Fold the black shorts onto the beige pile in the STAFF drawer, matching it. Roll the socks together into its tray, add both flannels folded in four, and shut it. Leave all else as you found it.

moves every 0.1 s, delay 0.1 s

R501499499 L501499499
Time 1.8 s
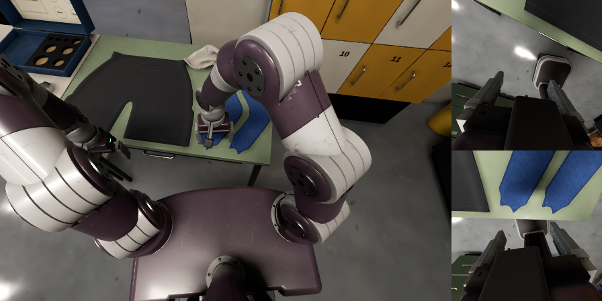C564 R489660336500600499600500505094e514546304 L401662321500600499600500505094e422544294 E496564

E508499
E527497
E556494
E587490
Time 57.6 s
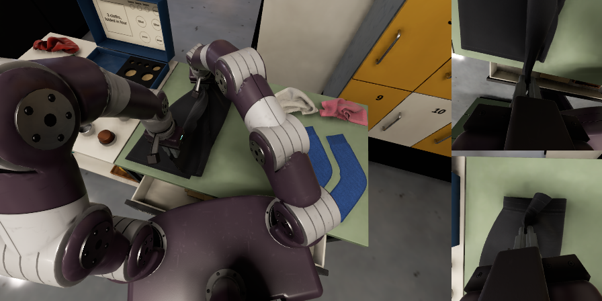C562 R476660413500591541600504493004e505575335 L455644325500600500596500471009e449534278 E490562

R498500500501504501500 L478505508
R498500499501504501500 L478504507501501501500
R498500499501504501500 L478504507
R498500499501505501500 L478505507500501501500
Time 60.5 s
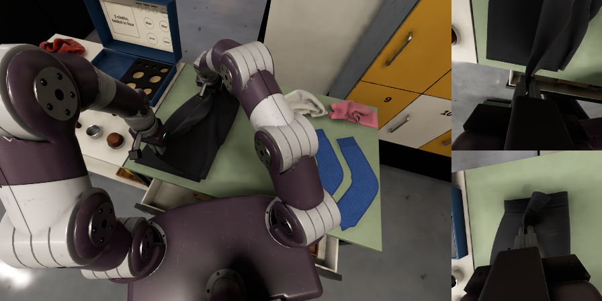C562 R485661409502590544597508478004e509570332 L444650330500600500595500468009e445538286 E490562

R515499494 L515499494 B507513500
R516499495 L516499495 B508514500
R515498495 L515500494 B508514500
R515499494 L515500494 B508514500
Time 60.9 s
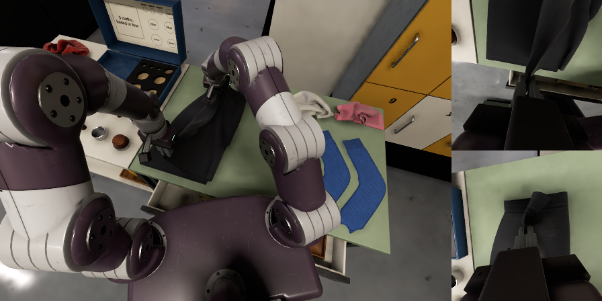C562 R491661407502590544597508478004e512567331 L450650328499600500595501468009e448537284 E490562

R516499493 L516499494 B508514500
R517499493 L517499493 B508515500
R517499494 L516499493 B508515500
R515499494 L515499494 B508514500
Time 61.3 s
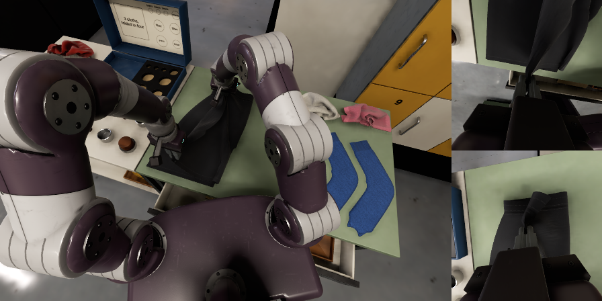C562 R498661404502590544597508478004e516564330 L457650325499600500595501468009e451537283 E490562

R515499494 L516499494 B508514500
R516499494 L516499494 B508514500
R516499494 L515499493 B507514500
R515499494 L515499494 B507514500
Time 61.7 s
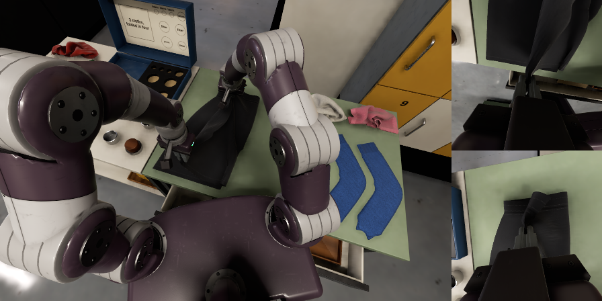C562 R505661402502590544597508478004e520561329 L464650323499600500595501468009e453536282 E490562

R514499494 L515499494 B507513500
R514499495 L514500495 B507513500
R513499495 L513500495500501499500 B507512500
R512499495 L512499495 B507511499
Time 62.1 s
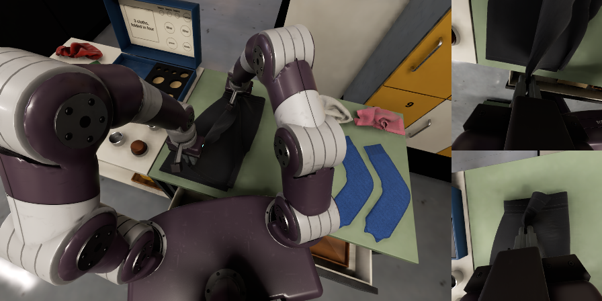C562 R511661400502590544597508478004e523559328 L470650321499600500595501468009e456537281 E490562

R512498496 L511499495 B506511499
R511499495 L511499495 B505510500
R510499495 L510499495 B505509500
R509499496 L509499496 B505508500
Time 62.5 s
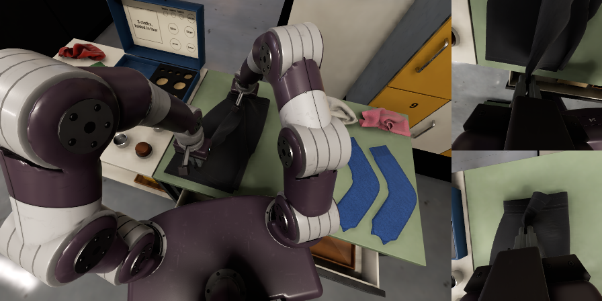C562 R516661398502590544597508478004e526558327 L475650319500600500595500468009e457537280 E490562

R508499497 L508499497 B504507500
R507499497 L507499497 B503506500
R506499497 L506499497 B503506500
R505498497 L505499497 B502505500
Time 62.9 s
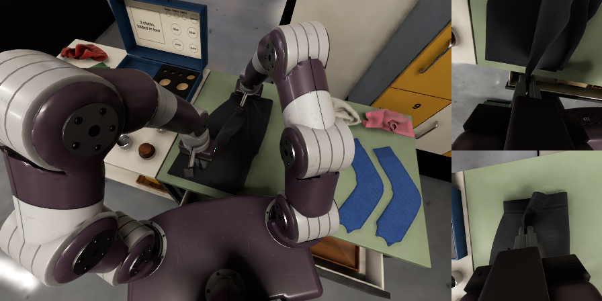C562 R520661397502590544597508478004e527557326 L479650318500600500595500468009e459537280 E490562

R503499498 L503499498 B502503500
L502499498 B501502500
R501499499
hold
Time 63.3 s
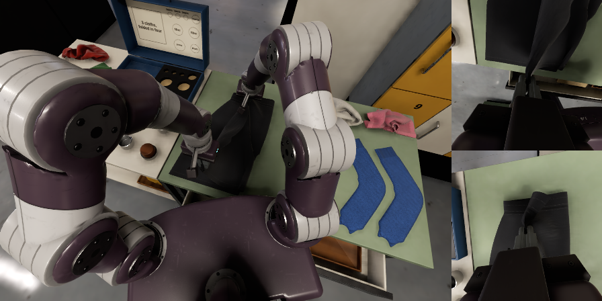C562 R521661396502590544597508478004e528557326 L480650317500600500595500468009e459537280 E490562

hold
hold
hold
R496502500500503499500 L495506501499500497500
R493505500499505499500 L490512503499500495500
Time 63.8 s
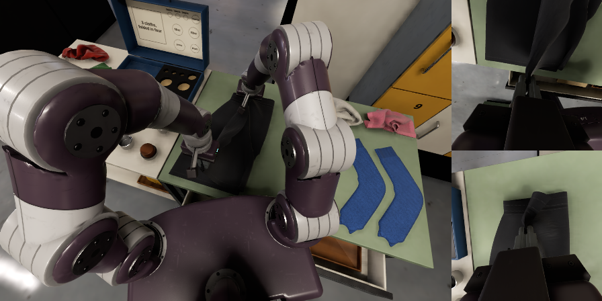C562 R521661396502590544597508478004e528556326 L480650317500600500595500468009e459537280 E490562

R492506501499506498500 L487515504499501494500
R493506501499506498500 L487515503498501493500
R492505501499506498500 L488514503498500493500
R492505500499506498500 L488514503499501494500
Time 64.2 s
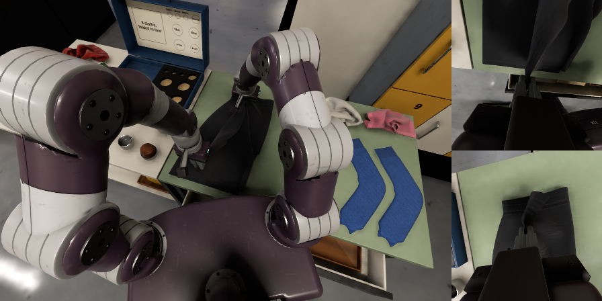C562 R518664397508590542595505470004e524560328 L475657319510599497594490467009e457540286 E490562

R492506500499506499500 L488514502499501494500
R493506500499506499500 L488514502499501494500
R492507500499506498500 L488514503499501494500
R492506501499506498500 L488514503498501494500
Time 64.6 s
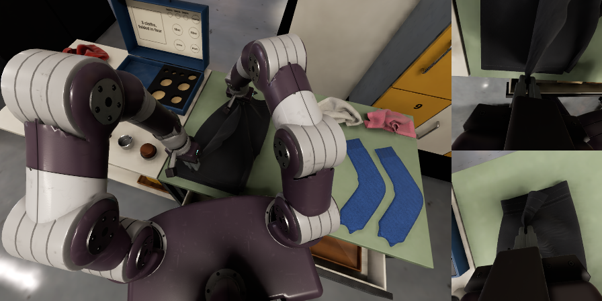C562 R514667397514591539592502461004e520564329 L470663320520598494592479467009e452544292 E490562

R493506501499506498500 L488514503498500494500
R493506501499506498500 L489514503499500494500
R493508500499506497500 L491513503499501495500
R493509500499506495500 L492512502499500495500
